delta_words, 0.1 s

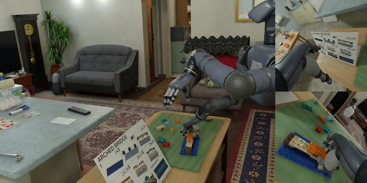R 266 730 1418, 1 100 0, -95 1 31, 16, tips 18 25 107, 17 67 108, 7 45 62, -10 42 56, -22 42 51. L 153 397 1117, 0 100 0, 93 0 38, 96, tips 15 12 123, 21 -106 124, 4 -106 125, -13 -107 122, -28 -104 102. Base. Camera 792, -2 29 96, 100 6 0

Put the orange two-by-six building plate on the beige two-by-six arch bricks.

R right 1 down 1 near 3 tipaway 0 close 15t500510496i502488494m500500500r500500500l501499500 L right 0 tipaway 0 B500500500
